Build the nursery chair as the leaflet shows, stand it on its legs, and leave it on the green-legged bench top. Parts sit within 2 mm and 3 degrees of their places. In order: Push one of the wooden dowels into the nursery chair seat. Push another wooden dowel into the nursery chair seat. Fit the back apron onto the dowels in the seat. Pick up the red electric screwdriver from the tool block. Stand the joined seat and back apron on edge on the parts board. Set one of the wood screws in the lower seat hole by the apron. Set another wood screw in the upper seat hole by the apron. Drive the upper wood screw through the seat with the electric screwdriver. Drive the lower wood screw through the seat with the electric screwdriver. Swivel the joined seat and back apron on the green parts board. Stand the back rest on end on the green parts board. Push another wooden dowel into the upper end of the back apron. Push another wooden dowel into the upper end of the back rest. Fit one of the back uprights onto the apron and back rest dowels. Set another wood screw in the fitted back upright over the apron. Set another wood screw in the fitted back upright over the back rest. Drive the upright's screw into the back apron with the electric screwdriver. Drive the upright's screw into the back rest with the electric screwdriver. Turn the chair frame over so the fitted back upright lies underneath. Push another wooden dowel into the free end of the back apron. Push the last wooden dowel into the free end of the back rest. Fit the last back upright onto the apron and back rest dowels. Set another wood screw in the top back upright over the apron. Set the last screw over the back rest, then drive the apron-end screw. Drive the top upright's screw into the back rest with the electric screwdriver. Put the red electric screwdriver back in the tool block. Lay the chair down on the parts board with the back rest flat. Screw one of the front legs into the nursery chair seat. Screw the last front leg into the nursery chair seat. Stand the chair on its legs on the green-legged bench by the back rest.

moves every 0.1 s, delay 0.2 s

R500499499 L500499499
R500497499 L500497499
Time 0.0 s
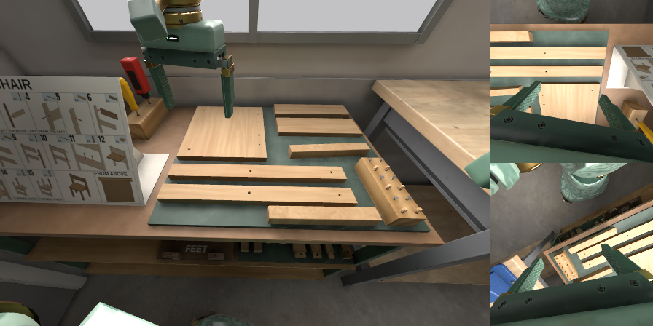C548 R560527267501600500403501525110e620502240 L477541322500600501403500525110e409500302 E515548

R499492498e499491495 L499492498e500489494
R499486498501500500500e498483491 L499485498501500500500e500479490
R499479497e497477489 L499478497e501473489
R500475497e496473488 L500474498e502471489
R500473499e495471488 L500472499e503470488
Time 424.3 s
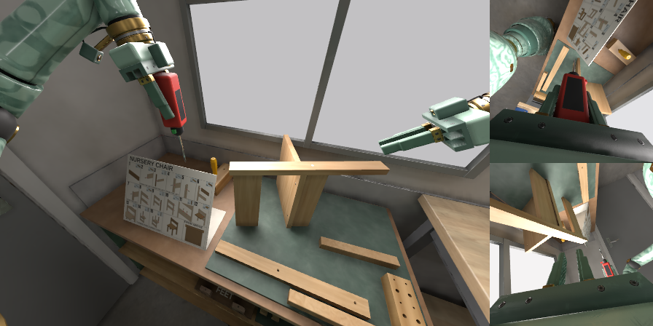C536 R574548328429564529454489412020e627548247 L459533343529596499506499600042e401522309 E516537

B494490581
B495491577
B495492572
B496492565
B496493558
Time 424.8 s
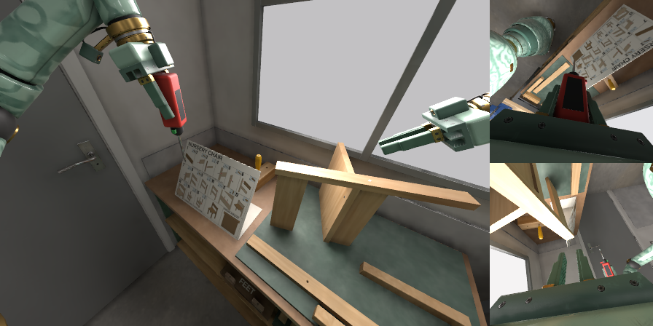C536 R574548328429564529454490412020e627548247 L459533343529596499506499600042e400522309 E516537

B496494549
B497496539
B498497529
B499498517
hold
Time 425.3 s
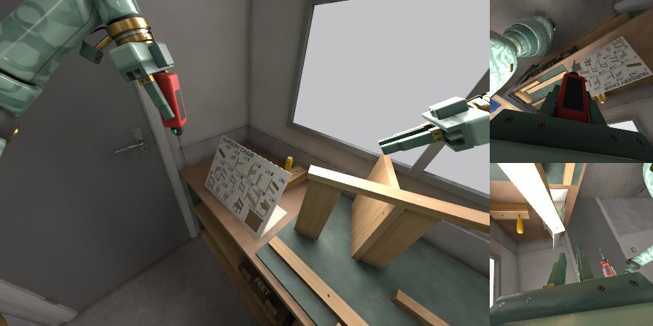C536 R574548328429564529454490412020e627548249 L459533343529596499506499600042e399522307 E516537

hold
hold
hold
hold
E489499
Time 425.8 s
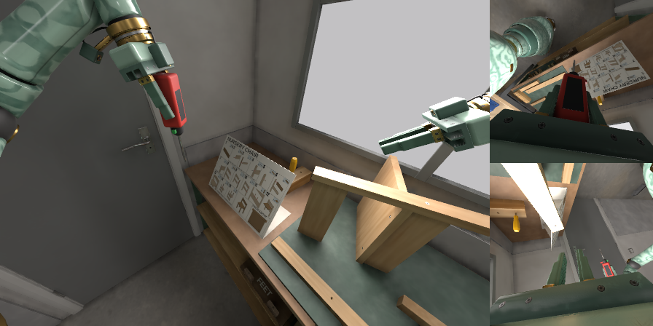C536 R574548328429564529454490412020e626548250 L459533343528596499506499600042e398522306 E516537

E463496
E428493
E396490
E375488
E371487
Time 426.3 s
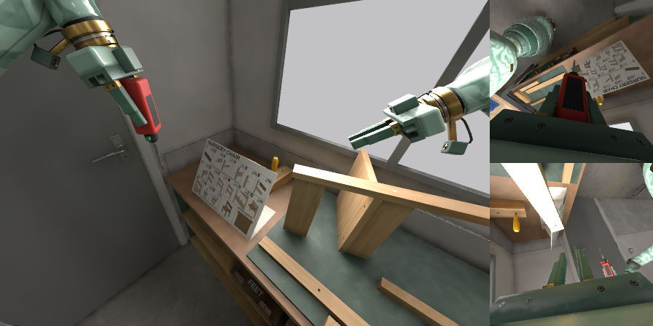C535 R556548339425564517470490405020e621549272 L440533334528596504489499599042e386522287 E506536

E384489
E413492
hold
hold
hold
